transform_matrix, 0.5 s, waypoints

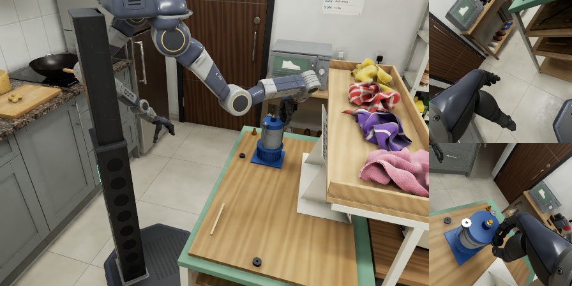R 595 -166 1031, 0 0 -100, 26 96 0, 28, tips 14 25 125, 24 68 126, 6 68 125, -10 41 66, -21 39 60. L 190 289 797, 0 0 -100, -96 -29 0, 96, tips 15 12 123, 21 -106 124, 4 -106 125, -13 -107 122, -28 -104 102. Base. Camera -230 -1092 1655, 39 75 -53, 89 -45 2
right matrix: -0.965 0.264 -0.002 0.595 0.264 0.965 0.001 -0.166 0.002 0.000 -1.000 1.031; gripper: 0.028; thumb: 0.014 0.025 0.125; index: 0.024 0.068 0.126; middle: 0.006 0.068 0.125; ring: -0.010 0.041 0.066; little: -0.021 0.039 0.060
left matrix: 0.294 -0.956 0.000 0.190 -0.956 -0.294 -0.001 0.289 0.001 0.000 -1.000 0.797; gripper: 0.096; thumb: 0.015 0.012 0.123; index: 0.021 -0.106 0.124; middle: 0.004 -0.106 0.125; ring: -0.013 -0.107 0.122; little: -0.028 -0.104 0.102
base: 0.000 0.000 0.000

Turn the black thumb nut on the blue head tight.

right matrix: -0.964 0.265 -0.001 0.594 0.265 0.964 0.002 -0.165 0.002 0.001 -1.000 1.030; gripper: 0.017; thumb: 0.015 0.031 0.125; index: 0.024 0.062 0.126; middle: 0.007 0.064 0.125; little: -0.021 0.039 0.059
left matrix: 0.295 -0.956 0.000 0.191 -0.956 -0.295 -0.002 0.289 0.002 0.000 -1.000 0.797
